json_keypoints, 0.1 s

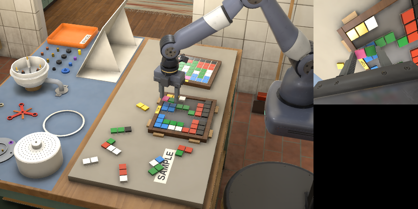R 549 157 79, -1 -1 -100, -98 21 0, 51. Base. Camera 261 1429 1035, 20 -77 -61, -97 -26 0
{"arm": {"points": [549.4, 157.8, 199.5, 583.3, 149.3, 79.3, 513.8, 164.4, 79.7]}, "base": [0.0, 0.0, 0.000]}

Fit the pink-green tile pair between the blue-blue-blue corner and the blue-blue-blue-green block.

{"arm": {"points": [546.2, 199.7, 195.7, 579.8, 196.9, 75.7, 512.7, 201.4, 75.7]}, "base": [-0.2, 0.0, 0.000]}
